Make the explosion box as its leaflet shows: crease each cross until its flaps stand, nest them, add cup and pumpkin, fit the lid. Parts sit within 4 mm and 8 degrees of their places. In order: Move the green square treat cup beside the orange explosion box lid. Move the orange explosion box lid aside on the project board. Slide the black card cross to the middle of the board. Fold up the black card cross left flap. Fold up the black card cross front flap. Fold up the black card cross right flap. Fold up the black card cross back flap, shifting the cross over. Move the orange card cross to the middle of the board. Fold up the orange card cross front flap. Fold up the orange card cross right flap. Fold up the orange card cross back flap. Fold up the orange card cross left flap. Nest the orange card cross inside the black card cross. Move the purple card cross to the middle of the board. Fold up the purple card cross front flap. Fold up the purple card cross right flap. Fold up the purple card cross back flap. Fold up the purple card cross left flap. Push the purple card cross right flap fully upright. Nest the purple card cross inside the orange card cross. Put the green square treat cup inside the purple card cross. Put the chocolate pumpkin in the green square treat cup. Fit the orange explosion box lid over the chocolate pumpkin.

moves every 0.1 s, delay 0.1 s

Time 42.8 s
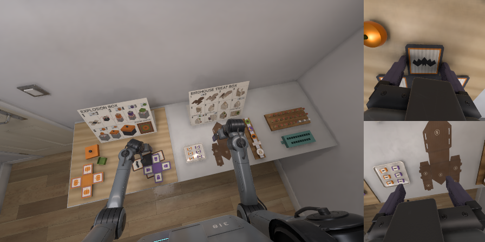C569 R563698298500600500598500520094e568649207 L434743283502600501597498523079e434648202

L498500502499508502500
L502499506500512501500
L503499506500513501500
L503500507500513501500
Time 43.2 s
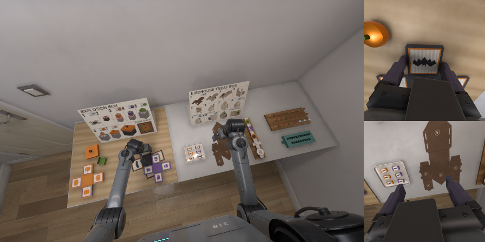C569 R563698298500600500598500520094e568649207 L435743284501600501598499518079e434648204

L502500506500511501500
L495499501500505501500
L488499497500498501500
L483499493500494501500
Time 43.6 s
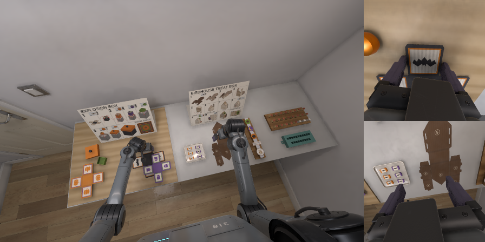C569 R561700298500600500598500521094e568651207 L435745284501600500599499510079e433650205

L487500492500491500500
L491501492500491500500
L491500493500492500500
L497500498500498500500
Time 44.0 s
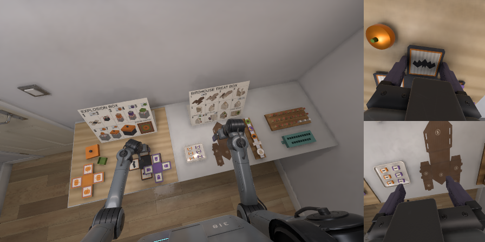C569 R562701301500600500598500520094e568652210 L430745286501600500598499519076e432650207

L504500505500505500500
L508500509500509500500
L508500508500509500500
L509500506500509500500
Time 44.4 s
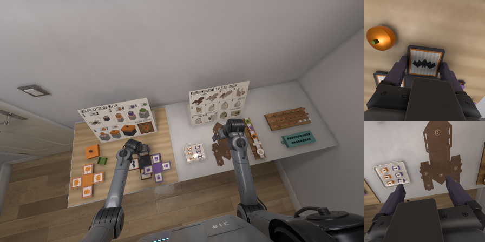C569 R563698298500600500598500520094e568649207 L431743284501600500599499515076e432647204

L507499506500508500500
L498500500500499500500
L490500493500492500500
L491500492500493500500
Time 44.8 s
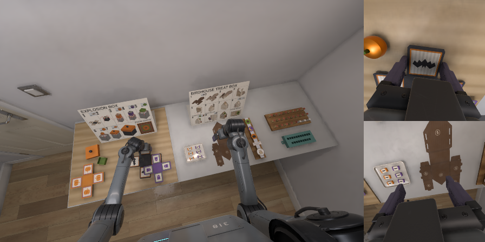C569 R563698298500600500598500520094e568649207 L433742286500600500600500510076e432647205

hold
hold
hold
L496501495500494500500
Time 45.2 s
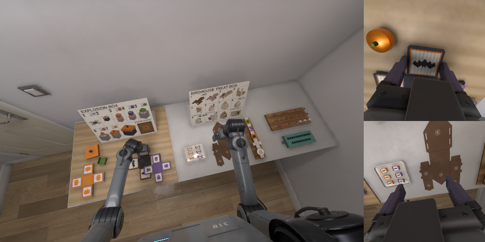C569 R563698298500600500598500520094e568649207 L431742284500600500599500514076e432647204

L492500490500488500500
L489500484500484500500
L485500481500480500500
L481501476500477500500
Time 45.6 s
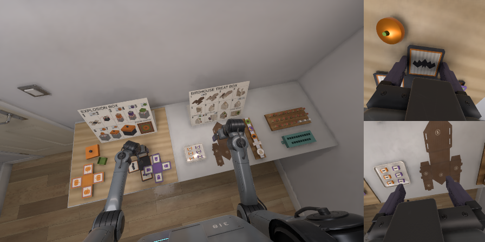C569 R562701301500600500598500520094e568652210 L427745284500600500596499529076e433651203

L480500473500476500500e505502475
L479500471500476500500
L479500472500477500500
L480501472500477500500
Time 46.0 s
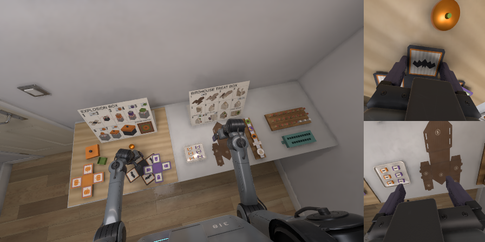C569 R563698298500600500598500520094e568649207 L419742269500600501579499561076e436649189

L479501472500478501500
L479500471500479501500
L480500471500480500500
L480500472500481500500
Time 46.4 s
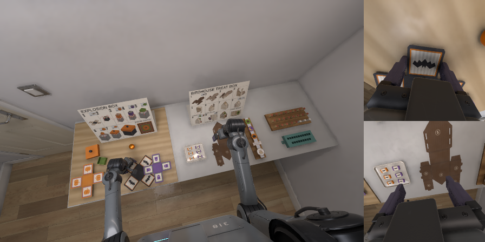C569 R563698298500600500598500520094e568649207 L409742255500600501551499586076e443648180

L480500472500481500500
L480500472499481500500
L480500472499482500500
L480500472500482500500
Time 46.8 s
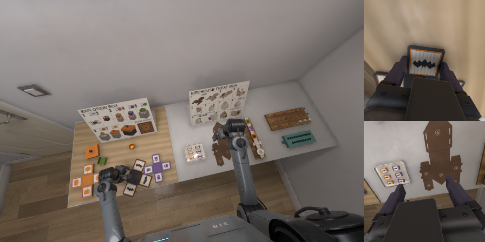C569 R562700301500600500598500520094e568652210 L400745246500600501524499597076e448651180

L480500471500482500500
L481501471500482500500
L481500473500483501500
L484500478499486501500
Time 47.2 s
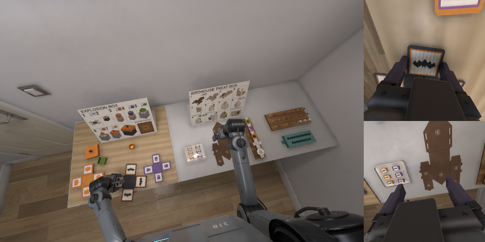C569 R563698298500600500598500520094e568649207 L392742231500600501500499600076e452648176

L488500483499489500500
L494500491
L498500497
L499500500500500500500
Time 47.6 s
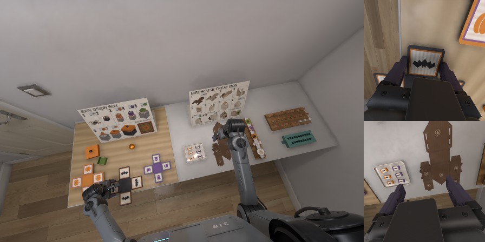C569 R562700301500600500598500520094e568652210 L387745227500600500484500599076e452650180

hold
L500500500500500500519
L500499500
L500498500
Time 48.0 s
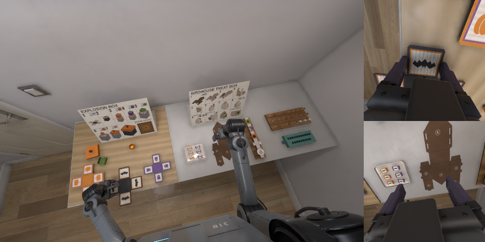C569 R562700301500600500598500520094e568652210 L386745227500600500484500599076e452650180

hold
L500499500
L500494500
L500486500
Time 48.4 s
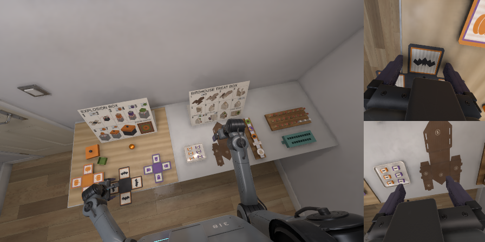C569 R563698298500600500598500520094e568649207 L387741224500600500484500599094e453648177

L500478500
L500474500
L500476500
L500482500
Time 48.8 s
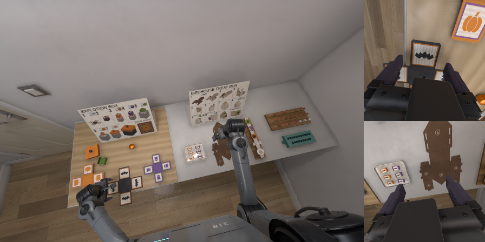C569 R563698298500600500598500520094e568649207 L387732224499600500484499599094e457647177

L500490500
hold
hold
hold
L500492500
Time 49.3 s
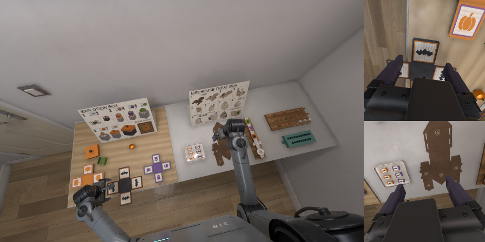C569 R563698298500600500598500520094e568649207 L387728224500600500484500599094e460647178

L500483500
L500480501
L500482501
L500489500
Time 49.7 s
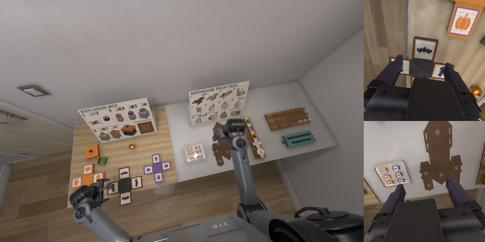C569 R563698298500600500598500520094e568649207 L387721224500600501484499599094e463647180

hold
hold
hold
Le495500497
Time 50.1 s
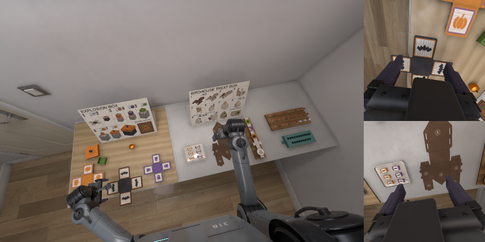C569 R563698298500600500598500520094e568649207 L387719224500600500484500599094e464647181

hold
Le493501497
Le491501497
hold
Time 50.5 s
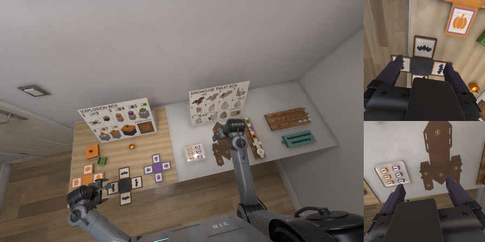C569 R563698298500600500598500520094e568649207 L387719224499600500484500599094e461647179

hold
hold
hold
hold
B500500502
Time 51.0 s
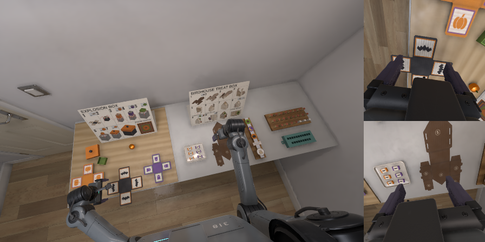C569 R563698298500600500598500520094e568649207 L387720224500600500484500599094e460647179

B500500512
B500500528
B501500544
B501500556
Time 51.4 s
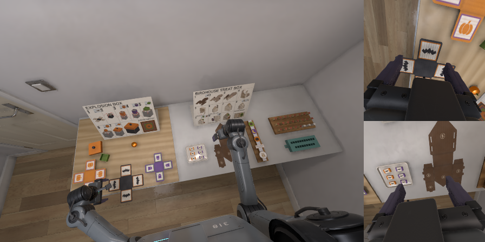C569 R558701303500600500597500524094e567652213 L385722223500600500480500598094e460650180

B500500563
B500500565
B500500561
B500500552
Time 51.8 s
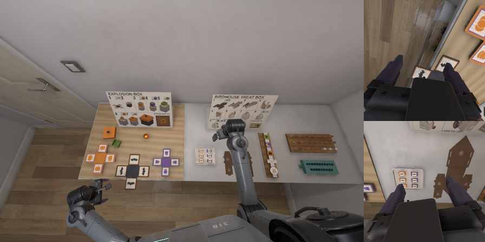C569 R558696299500600500597500525094e568646209 L386717216500600500479500598094e461645175

B500500538
B500500522
hold
hold
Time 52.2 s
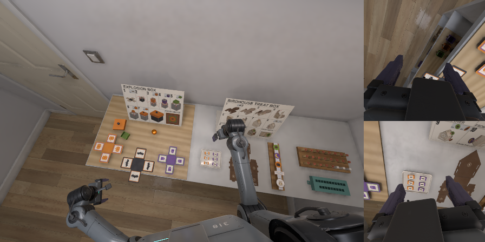C569 R563701302500600500598500519094e569652211 L387722229500600501484499599094e460650184

hold
hold
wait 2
L498501502501500501500
L495502504503501503500
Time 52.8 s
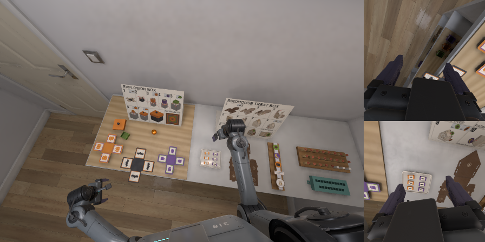C569 R564701301500600500598500519094e568652211 L387722229499600501484499599094e459650183

L492503507505502505500
L490504510507503507500e490497478
L490504512509504508500e487495472
L493505513512505508500e486492468
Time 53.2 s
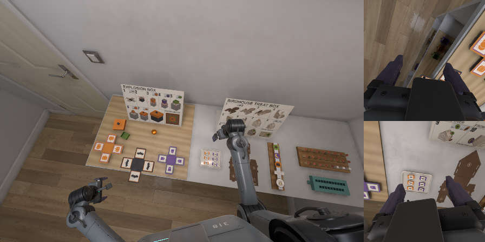C569 R564701302500600500598500519094e568652211 L383724233491599509489490599094e455649175

L500506515514506507500e485489465
L508507514515508506500e484487463
L516508512515509504500e483484462
L525508508515509501500e482481463
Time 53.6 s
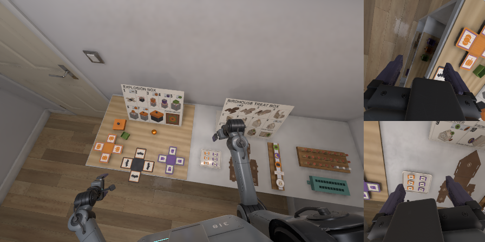C569 R564701301500600500598500519094e568652211 L385727239484594530500469595094e448643159

L533508503516509498500e482479464
L539507497515509495500e482478466
L542505491513509494500e483477470
L542503487511508493500e484478474
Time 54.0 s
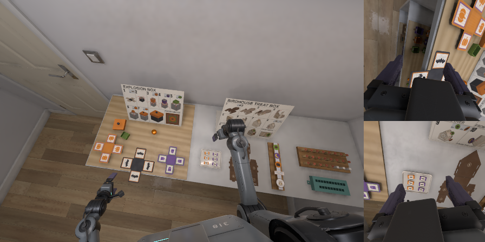C569 R564701301500600500598500519094e568652211 L397730240491587549510452587094e442636148

L539502485509507492500e486480479
L533501485507505492500e489484484
L525499488505503494500e492488489
L516499492503502496500e494492493
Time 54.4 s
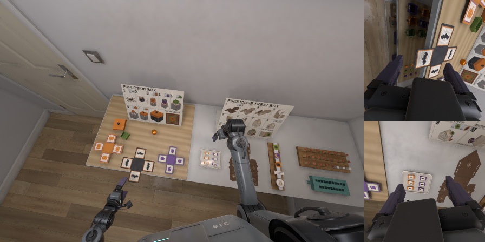C569 R564701301500600500598500519094e568652211 L414731234506579561512439578094e436628139

L507500497
hold
hold
hold
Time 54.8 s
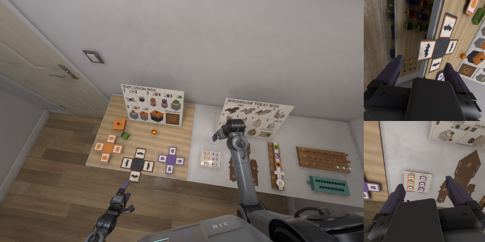C569 R564701301500600500598500519094e568652211 L418731232509577563511437576094e434626137

L500507500505500499460
L500516501511501499460
L501525501517501498460
L501530502520500497500
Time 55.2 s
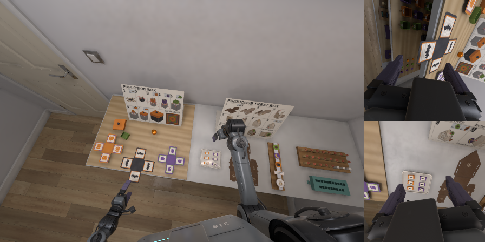C569 R564701301500600500598500519094e568652211 L418737232512566574510425566091e434630142

L501527507518500498460
L502519513513500498460
L501510516506500499461
L501504515
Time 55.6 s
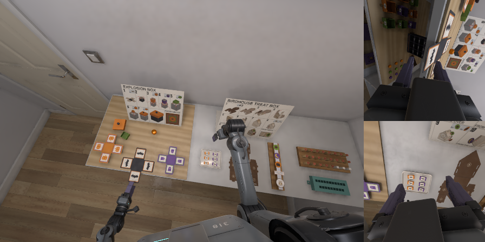C569 R564701302500600500598500519094e568652211 L419746236513550585508414550040e431638153

L501501509
L501500503
hold
L500500500
L500500500500500500478
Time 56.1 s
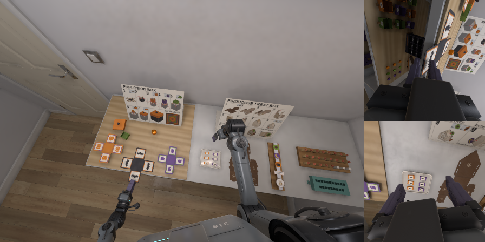C569 R564701301500600500598500519094e568652211 L419746239513550585508414550023e431640156

L500501501500499500500
L500502501
hold
hold
hold
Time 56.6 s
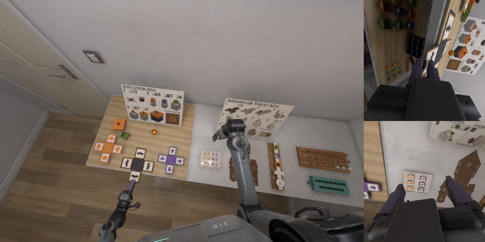C569 R564701301500600500598500519094e568652211 L419747240513550585508414550009e432640156

hold
hold
hold
hold
L500494501496500500506
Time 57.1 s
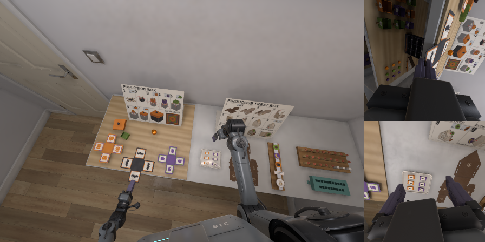C569 R564701301500600500598500519094e568652211 L419746240513549586507413549006e432640156

L501487502493500501500
L501483503491500501500
L501482505491500501506
L502482508490500501506
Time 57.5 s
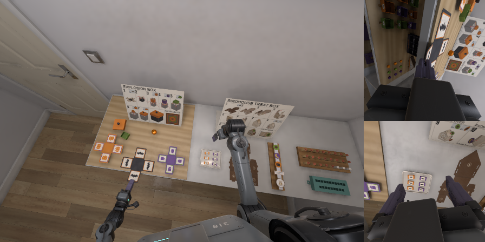C569 R564701301500600500598500519094e568652211 L419740241512557581508418556003e434637150

L502483511489500502500
L501486511484500503506
L501489510478500503490
L502490512475500503500
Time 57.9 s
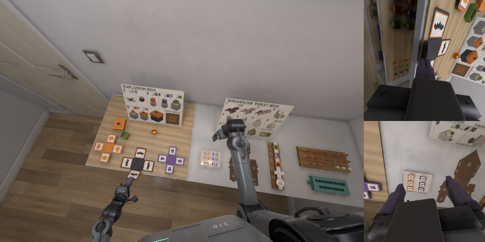C569 R564701301500600500598500519094e568652211 L420733245510574567511432573000e436633145

L502491513474500503500
L502493513474500504500
L501495514474500504500
L502497514474500503500
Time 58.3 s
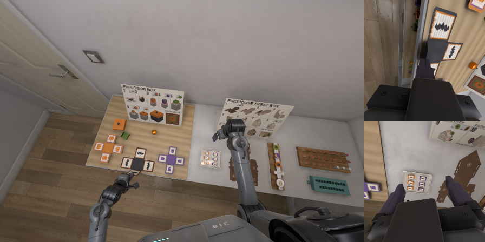C569 R564701301500600500598500519094e568652211 L421729251504595530514470594000e432640156

L502498515473500504500
L502499515473500504500
L502501516474500503500
L503503515474500503500
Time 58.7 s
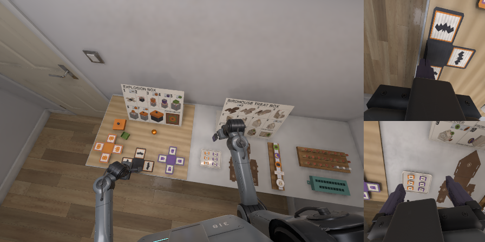C569 R564701302500600500598500519094e568652211 L421729257499600496514504599000e435648175

L504504515474501503500
L504506516479501502500
L504508517486500502500
L504512517493500501500
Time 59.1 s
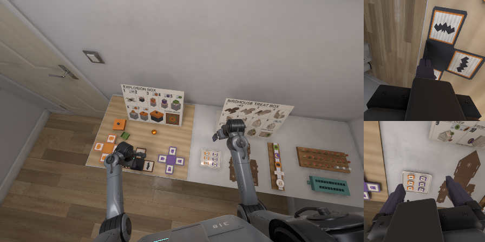C569 R564701302500600500598500519094e568652211 L422730264494593463514537592000e439652202

L504516518
L503519516501500500506
L503521513502500500506
L502522509502500499506
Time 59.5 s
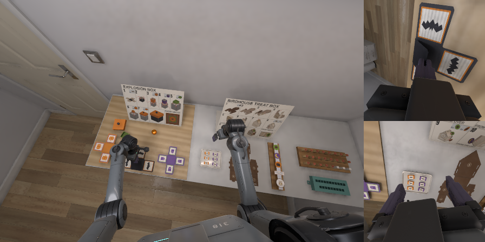C569 R564701302500600500598500519094e568652211 L424737272493591458513542590005e433649217

L502520506502500499506
L501514502
L501507500501500500506
L501502499501500500500
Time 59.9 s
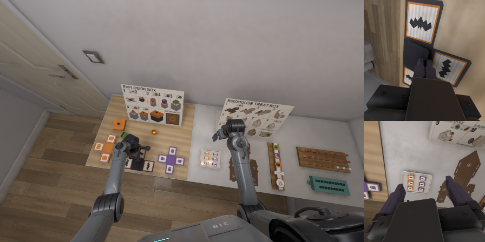C569 R563701301500600500598500519094e568652211 L424743274493591459513542590007e431647221

hold
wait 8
L500501500
hold
hold
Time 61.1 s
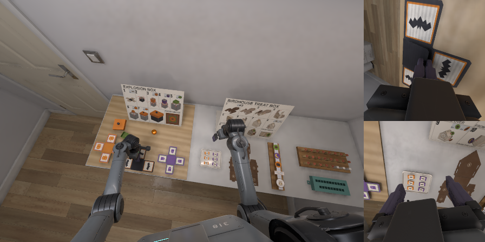C569 R563701301500600500598500519094e568652211 L424743274493591460514541590007e431648221

hold
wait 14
L500492499503500500500
L500484497506500499500
L500481492508500499500
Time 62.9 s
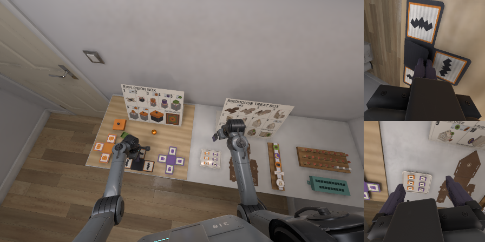C569 R564701301500600500598500519094e568652211 L424739273494593464514537592006e432649215

L499480488508500499506
L498481484508500499506
L497483482508500499506
L497487480508500499506e510501467
